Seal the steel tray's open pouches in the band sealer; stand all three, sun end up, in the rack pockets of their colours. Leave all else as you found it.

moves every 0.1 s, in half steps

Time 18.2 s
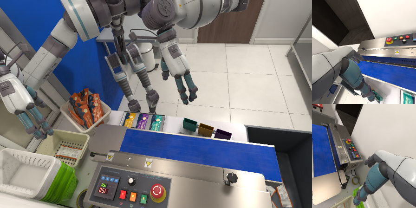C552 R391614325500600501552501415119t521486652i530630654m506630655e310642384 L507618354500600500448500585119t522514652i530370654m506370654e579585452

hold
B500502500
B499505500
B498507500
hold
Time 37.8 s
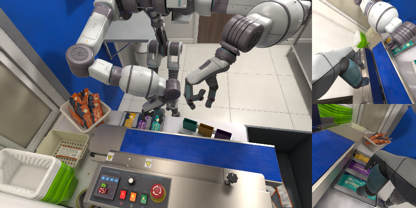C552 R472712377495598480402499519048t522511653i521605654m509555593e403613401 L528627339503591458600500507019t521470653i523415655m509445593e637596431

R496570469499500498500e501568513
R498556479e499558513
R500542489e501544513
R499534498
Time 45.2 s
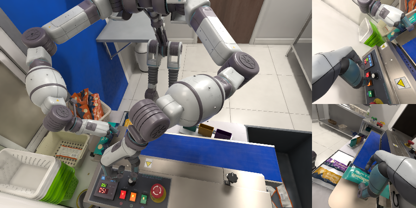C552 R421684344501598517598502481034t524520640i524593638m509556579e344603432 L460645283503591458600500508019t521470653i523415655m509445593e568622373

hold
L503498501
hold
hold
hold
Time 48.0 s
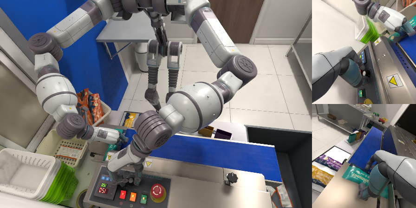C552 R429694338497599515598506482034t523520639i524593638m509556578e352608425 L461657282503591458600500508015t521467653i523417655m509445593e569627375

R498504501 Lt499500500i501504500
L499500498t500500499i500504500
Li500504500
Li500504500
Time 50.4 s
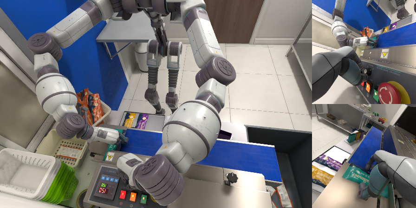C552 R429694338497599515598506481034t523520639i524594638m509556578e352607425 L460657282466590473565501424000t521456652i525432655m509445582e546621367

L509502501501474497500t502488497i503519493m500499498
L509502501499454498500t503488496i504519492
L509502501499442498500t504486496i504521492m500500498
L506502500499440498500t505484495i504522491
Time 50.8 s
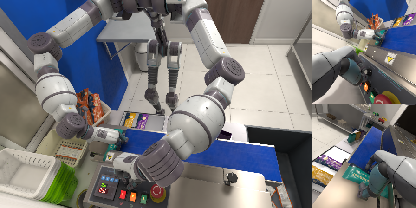C552 R429694338497599515598506481034t523521640i524594638m509556578e352607425 L460656281478591464586500448000t520456652i528433655m509444580e556625370

L506504500499440498500t504483494
L506506500498440501500t504482494i500522491m500500499
L506506500498440501500
L506506500499440498500
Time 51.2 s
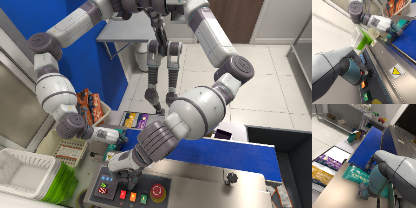C552 R429694338497599515598506481034t523521640i524594638m509556578e352607425 L460656281495591458599500488000t516454651i529434655m509444579e566626374

L506506498499440498500
L504506498497440499500t507484495i499522491
L503506501497440499500
L503508501497442499500
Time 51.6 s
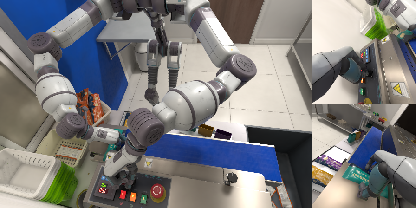C552 R429694338497599515598506481034t523521640i524594638m509556578e352607425 L460656279513590459595500531000t518443648i533438655m509444579e568625374

L505508502499462498500i496520491
hold
Lt505503501i495511495m500500503
Lt505517505i496493500m500501508
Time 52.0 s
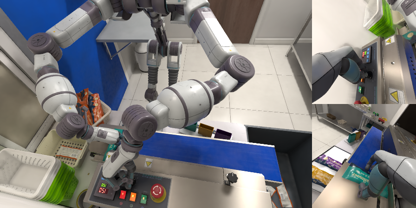C552 R429694338497599515598506481034t523521640i524594638m509556578e352607425 L460656280518590460591500541000t514443647i527438654m509445581e566626374

L509506501t504526505i497483500m500500510
Lt504525505i497480501
Lt507524504i497482500m500500506
Lt508515502i498490500
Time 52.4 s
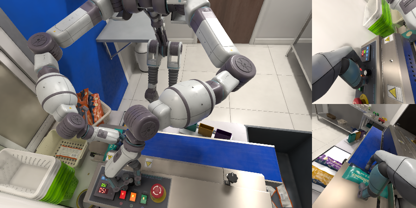C552 R429694338497599515598506481034t523520640i524593638m509556578e352607425 L462657280518590461591499541017t520470653i524421654m509445591e567626374

Lt504504501i498491501
Lt501498500i498491501
Lt499495500i498490502
L498500496t499497500i498489502
L497492497i497488502
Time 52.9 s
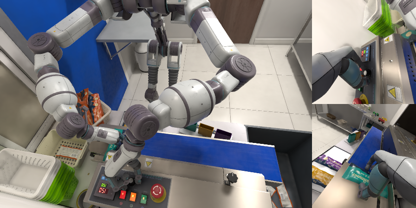C552 R429694338497599514598506481034t523520640i524593638m509556578e352607425 L462657281518590461591499541017t522470653i523419654m509445592e567626374

L496482495i497488502
L496466495i497488501
L498458494i498490501
L499462498i500501500e500478494
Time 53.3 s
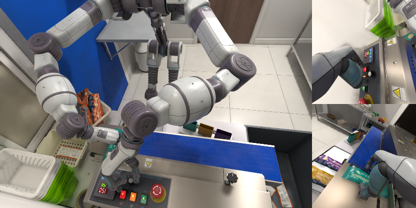C552 R429694338497599515598506481034t523520640i524593638m509556578e352607425 L461650280518590460591500541023t522470653i521407656m509445592e566624373

L500474500i501506499
L500486500i501507499
hold
hold
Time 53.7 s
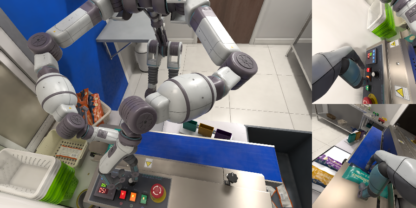C552 R429694338497599515598506481034t523520640i524593638m509556578e352607425 L461647280518590460591500541020t522470653i522414655m509445592e567621372

Li500501500
Li500501500
hold
L500504500500504500500
L501508502500508500500
L504514505501516502500
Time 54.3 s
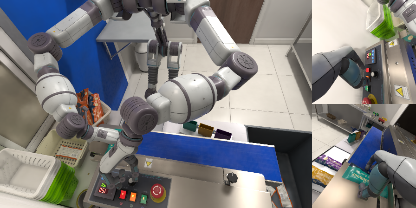C552 R429694338497599515598506481034t523520640i524593638m509556578e352607425 L461648281517590460593500537019t522470653i522414655m509445592e567622373

L505518507501526502500
L506522508501530502500
L506524508502532499500
L506526508502530499500
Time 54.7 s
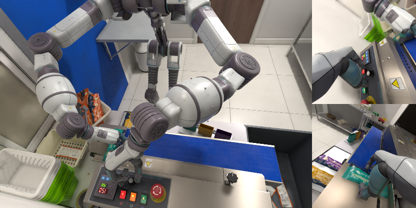C552 R429694338497599515598506481034t523520640i524593638m509556578e352607425 L462652283507590458599500516019t522470653i522414655m509445592e570624374

L502524506503522501500
L502520504501512502500
L500516500
L500512500
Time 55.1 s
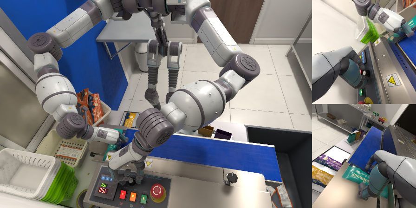C552 R429694338497599515598506481034t523520640i524593638m509556578e352607425 L462656283503590457600501508019t522470653i522414655m509445592e571626375

L500506500502500499500
hold
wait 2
Lt500496500i501503500
L500500500499502498500t500495500i501505500
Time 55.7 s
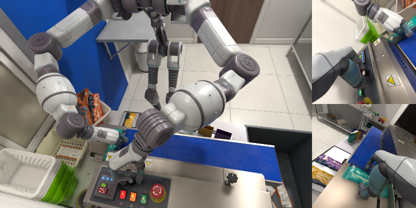C552 R429694338497599515598506481034t523520640i524593638m509556578e352607425 L462656283503591458600500508018t522469653i523415655m509445592e571626375

hold
L498500501500500500500t500496500i500505500
Lt499496500i500505500
Lt499496500i500505500
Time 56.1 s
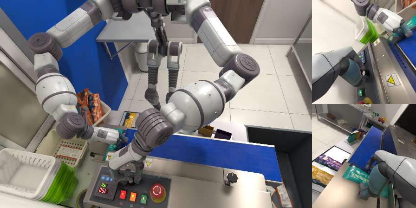C552 R429694338497599515598506481034t523520640i524593638m509556578e352607425 L462656284503591458600500508010t522463653i523421655m509445592e571626375

Lt500495500i501505500
Lt500501500i501505500
Lt500495499i500504499
L501502497500502500500t501487496i502511496m500500497
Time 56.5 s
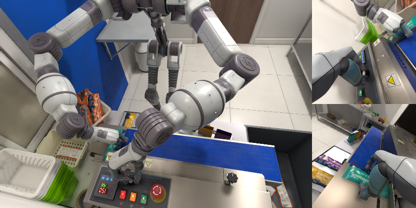C552 R429694338497599515598506481034t523520640i524593638m509556578e352607425 L462656284503591458600500507007t521462654i524425655m509445592e571626375

L504502498500518500500t502479493i503518493m500501496
L504500498500534500500t502478493i503519493
Rt502510498 L502500499500542500500i503520493m500500496
L503500501500542500500m500500496
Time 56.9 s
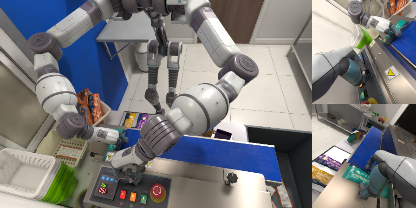C552 R429694338497599515598506481034t523520640i524593638m509556578e352607425 L462656284493590458599500483004t523460653i524425655m509446587e570626375

L502500499500542500500m500500496
L504500498502542499500t500480494m500500496
L504500498502544499500
L504500498500544500500m500500496
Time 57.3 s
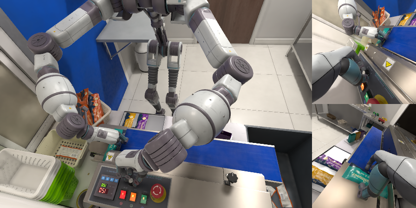C552 R429694338497599515598506481034t524520640i524593638m509556578e352607425 L463656283480591463589500454004t523459653i524425655m509446583e564626373

L502500499499542498500
L504500498499542498500m500499497
L502500499501542497500
L502500499501540497500
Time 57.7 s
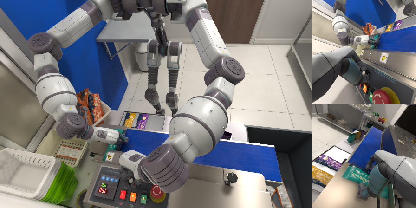C552 R429694338497599515598506481034t524520640i524593638m509556578e352607425 L463656283469590470570500429005t522460653i524425655m509445579e555623370

L502500499499526498500
hold
hold
R509504501502498504500
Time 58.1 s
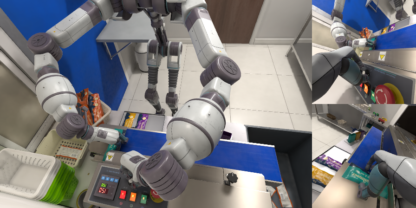C552 R429694338497599515598506481034t524520640i524593638m509556578e352607425 L463656283467590472564500423005t522460653i524425655m509445579e551621368

R514504498502496510500
R521504498504494514500
R523504497504494514500
R523504497502498510500
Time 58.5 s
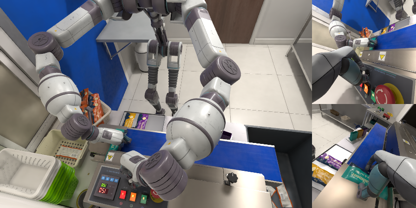C552 R432694337488598516598514485034t525519640i524592637m509556578e357605421 L463656283467590472564500423005t522460653i524425655m509445579e550621368

R521504498502500506500
R517504499
R519504499500498500500t499512498
R519504499499500498500
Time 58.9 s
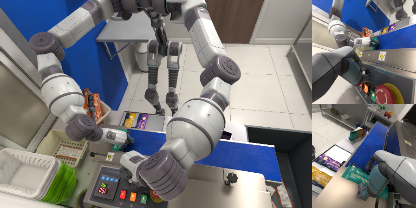C552 R436694337487598516598516485034t525519640i524592637m509556578e360604419 L463656283467590472564500423005t522460653i524425655m509445579e550621368

R519504499498500496500
R517504499500500494500
R519504499500500494500
R519504499500500494500
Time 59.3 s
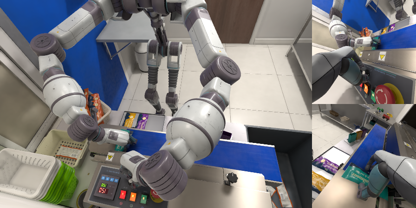C552 R439694336490598516598512485034t525519640i524592637m509556578e361605418 L463656283468590472564500423005t522460653i524425655m509445579e550621368

R519504499t499509499i501495499
R518502497500500496500t499503500i500498500
R520498496t500499501i500500501
R520494496t500499502i500501502
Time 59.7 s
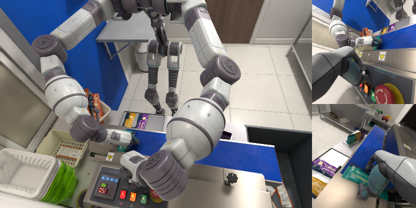C552 R443694336492598516598510485035t524518641i524592638m509556578e362606417 L463656283467590472564500423005t522460653i524425655m509445579e550621368

R520492496t499498502i499502502
R518492497t499497504i499504505m500499502
R518490497t498496508i498505509m500499507 Lt500480493i504521492
R518484497t498496510i498506513
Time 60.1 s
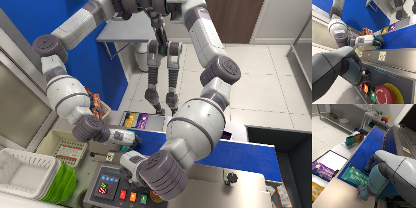C552 R447692335492598516598510485042t523514648i522598647m509555583e365606416 L463656283468590472565500424005t522460653i524425655m509445579e551621368

R516474497t499496508m500500507
R514464498t501498504i500503505m500500507e504472494
R510458498t500499501i500504502m500500507
R506472498
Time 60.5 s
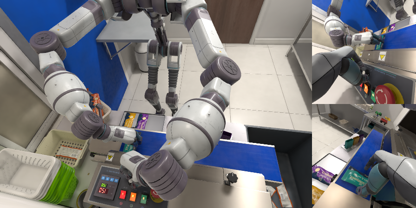C552 R450685334492598516598510485047t522512654i521604654m509554591e366601415 L463656283468590472565500424005t522460653i524425655m509445579e551621368

R502490499
Rt499499500
hold
hold
